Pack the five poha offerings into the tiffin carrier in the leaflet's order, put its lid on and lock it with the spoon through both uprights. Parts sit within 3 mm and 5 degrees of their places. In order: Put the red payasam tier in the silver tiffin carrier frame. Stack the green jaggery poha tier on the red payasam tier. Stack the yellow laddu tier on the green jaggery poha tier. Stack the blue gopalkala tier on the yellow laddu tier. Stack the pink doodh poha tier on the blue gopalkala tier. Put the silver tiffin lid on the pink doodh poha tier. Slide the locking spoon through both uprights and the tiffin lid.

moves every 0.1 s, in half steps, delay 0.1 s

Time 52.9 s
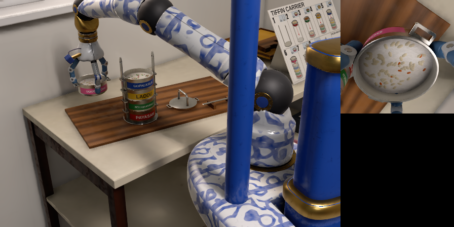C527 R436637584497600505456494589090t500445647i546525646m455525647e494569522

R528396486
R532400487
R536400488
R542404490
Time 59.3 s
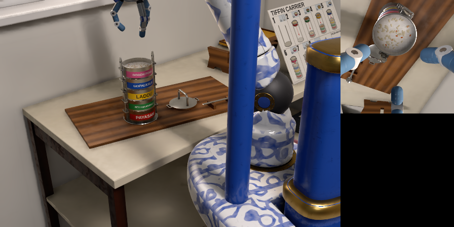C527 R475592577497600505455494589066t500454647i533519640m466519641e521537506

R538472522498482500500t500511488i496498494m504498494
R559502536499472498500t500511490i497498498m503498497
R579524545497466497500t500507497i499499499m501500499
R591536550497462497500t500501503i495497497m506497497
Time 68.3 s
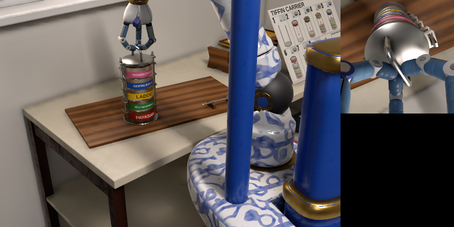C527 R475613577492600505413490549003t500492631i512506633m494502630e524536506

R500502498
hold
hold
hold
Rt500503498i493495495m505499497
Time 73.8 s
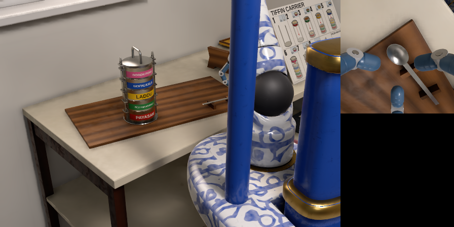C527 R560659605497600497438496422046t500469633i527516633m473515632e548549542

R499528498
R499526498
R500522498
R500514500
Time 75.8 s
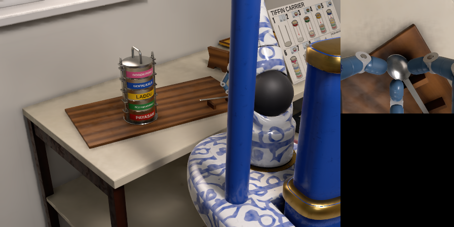C527 R560667604497600497438496422025t500478632i518512634m484508631e548552545

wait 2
R500482500
R496464499
R484440498
R468426498
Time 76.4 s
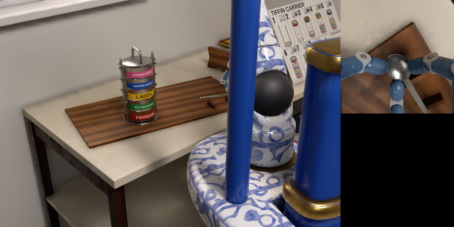C527 R559662604497600497438496422025t500478632i518512634m484508631e547549542

R451418498500494500500t500512493i481486483m515493489e475468459
R439418497500490498500t500514491i479485479m518492486
R431420497500490498500t500516490i477483477m520491484
R429424496502492499500t500516489i476483475m521490483
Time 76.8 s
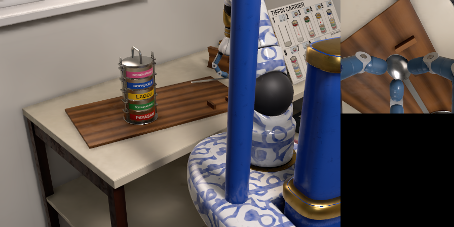C527 R550647604498600498441497419025t500478632i518512634m484508631e544544535

R427424496502492499500
R427426496500492498500
R431430497500492498500t500515491i478484478m518492486
R441438497500492498500t500516489i476483475m520491484
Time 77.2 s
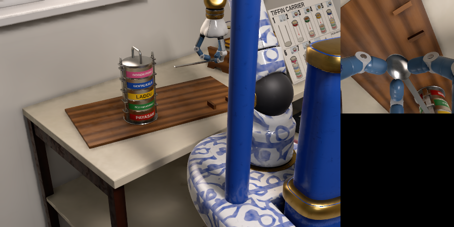C527 R533629603500600500446500416025t500478632i519512634m485508631e539539526

R455452497t500515491i477484477m518492486
R471470499500498500500t500516490i477483476m519491485
R485486500500498500500t500515491i477483477m518492486
Rt500511493i482486482m514495491
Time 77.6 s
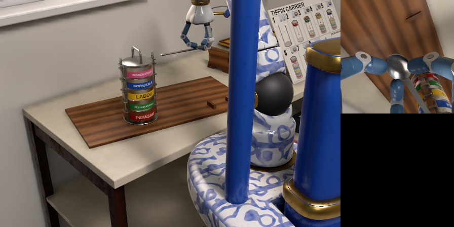C527 R525620603501600501449501414025t500478632i519512634m485508631e538538524

Rm513495491
hold
Rt500511494
hold
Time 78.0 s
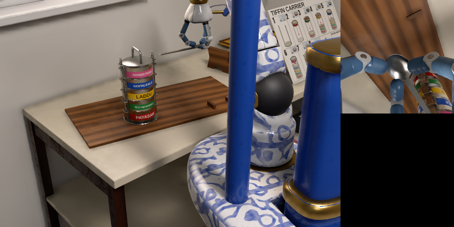C527 R524620603501600501449501414025t500478632i519512633m485508631e538538524

hold
R497500497496502499500
R493500496493502496500
R491500496489502493500
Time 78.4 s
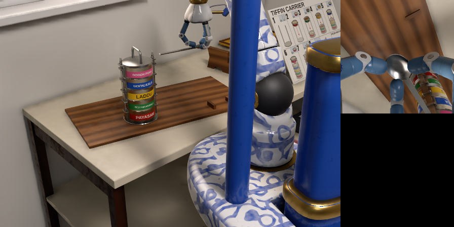C527 R524620602502600498449499414025t500478632i519512633m485508631e537539526

R491500494489504493500
R486500490491502496500i482485482m513496492
R482500489
R487500495498500500500
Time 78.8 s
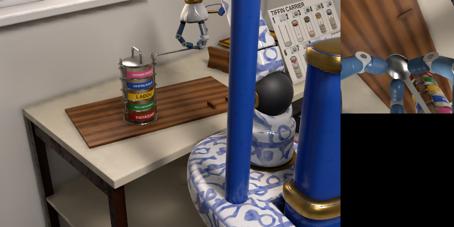C527 R521620601505600492447496415025t500478632i519511633m485508631e535541528

hold
R500500500
hold
hold
hold
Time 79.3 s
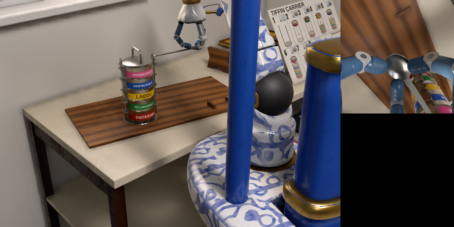C527 R520620600505600492447496415025t500478632i519511633m485508631e534541528

hold
R496500499500502500500
R495500497
R489500495502502500500
R485500492i482484481
hold
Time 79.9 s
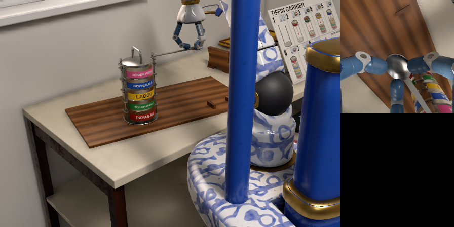C527 R519620600505600492446496416025t500478632i519511633m485508631e534541527

hold
hold
hold
hold
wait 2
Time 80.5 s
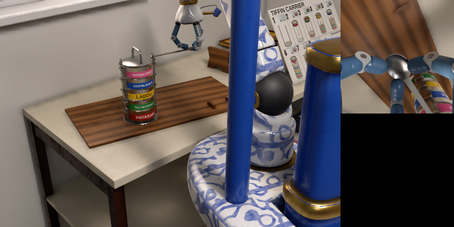C527 R518620599505600492446496416025t500478632i519511633m485508631e534541527

R487498493m512497493
R473498485
R460500480
R454500476t500512493i480484479m513496492
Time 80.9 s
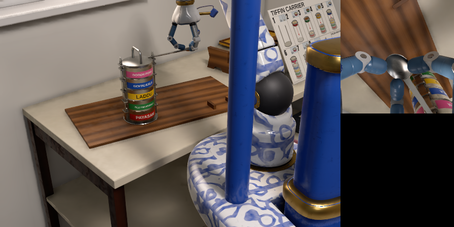C527 R513620597505600493446496416025t500478632i519511633m485508632e532540525

R453498476498500501500t500514492i478483477m515495490e481500487
R451498473
R451500475
R453500476
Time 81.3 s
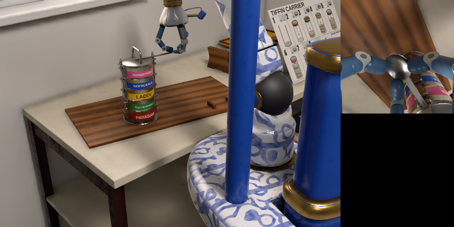C527 R503620591505600492446495416025t500478632i520511633m485508632e529540523

R462498480t500515490i477483475m516494488
R471498484
R485500492
R495500497
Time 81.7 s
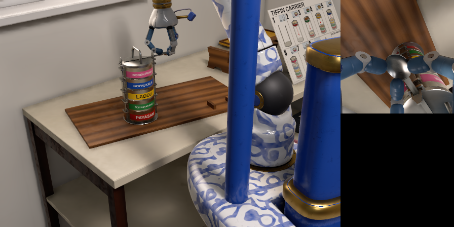C527 R496620588505600492446495416025t500478632i520511633m485508632e527540521

R500500500500502500500
hold
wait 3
R502498500
R502498500502500500500
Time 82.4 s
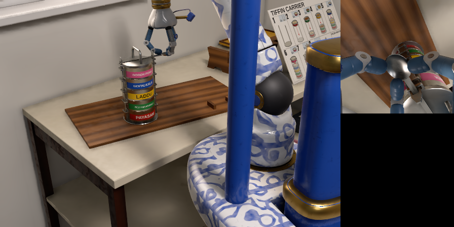C527 R496620588505600492445495416025t500478632i520511633m485508632e527541521

R502498500t500515491i477482475m516495489
R502496499503500503500
hold
R502498500502500500500
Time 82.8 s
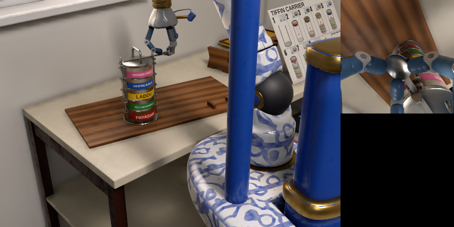C527 R496620588503600494445496416025t500478632i520511633m485508632e528540520

hold
Rt500516490i476482473m516494488
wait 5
R497498497501500502500
R493498494
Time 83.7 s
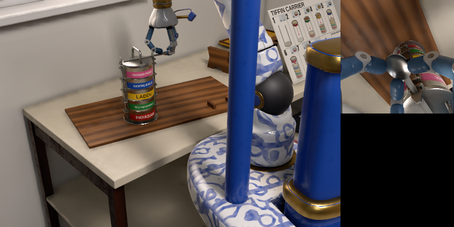C527 R496620588503600494445497416025t500478632i520511633m485508632e528539520

R489498493
R487500493
R491500496i476482472m517494488
R497498497
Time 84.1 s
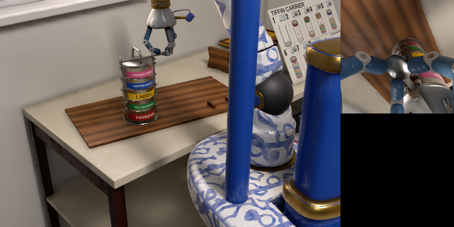C527 R494620587503600495445497416025t500478632i520511633m485508632e528539519

hold
hold
hold
R500500500
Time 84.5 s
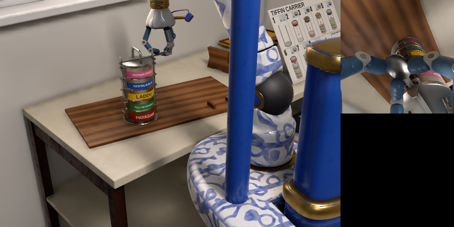C527 R494620587502600495445497416025t500478632i520511632m485508632e528539519

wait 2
R495500497
R491500496
R489500495
R491500496
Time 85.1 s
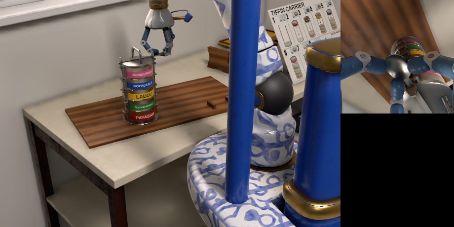C527 R493620586502600495445497416025t500478632i520511632m485508632e527539519

hold
R498498500
Rt500517489
hold
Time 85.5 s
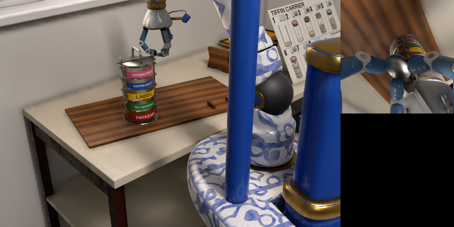C527 R492620586502600495445497416025t500478632i520511632m485508632e527539519

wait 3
R500500500
R498500500
hold
Rt500513492i479486481m513496492
Rt500505498i492494495m505498498
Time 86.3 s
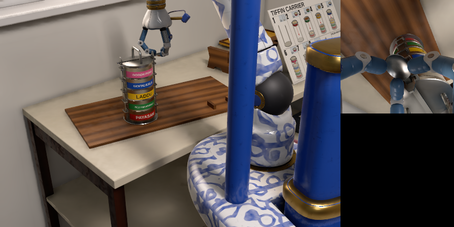C527 R491620586502600495445497416025t500478632i520511632m485508632e527539519

Rt500499500i500500501m499500500
Rt500498500i501500500m499501500
Rt500497500i502501500m498501500
Rt500497500i503502500m497502500
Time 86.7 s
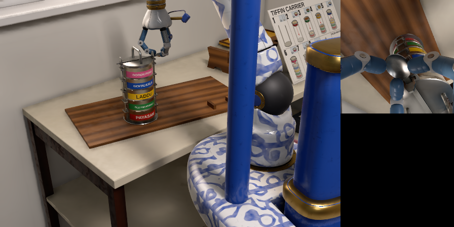C527 R491620586502600495445497416028t500476632i520511633m484509633e527539519

Rt500495500i505503500m494504500
Rm492505500
hold
hold
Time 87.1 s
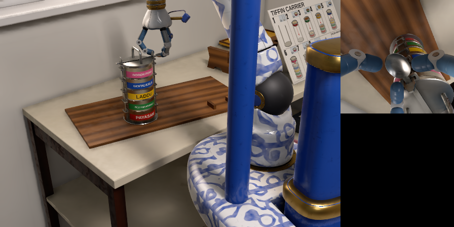C527 R491620586502600495445497416039t500471632i525514633m478512633e527539519

R500498498t500498500i502501500m496502500
R500484498m497502500
R502468500
R503454503i501501500
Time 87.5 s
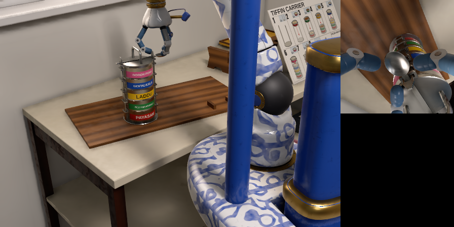C527 R491617586502600495445497416045t500469632i526515633m473515633e527539518

R507446504
R513440505
R518438509
R518450511
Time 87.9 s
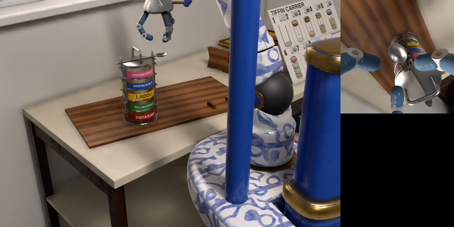C527 R493606587502600495445497416046t500469632i527516633m473515633e529538518

R515466508
R509482504
hold
hold
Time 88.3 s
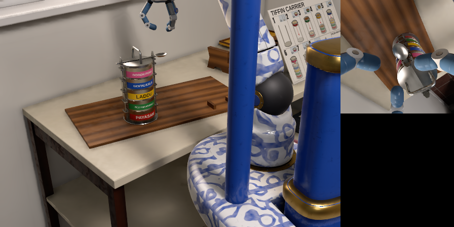C527 R496600588502600495445497416046t500469632i527516633m473515633e531537518

hold
hold
hold
hold
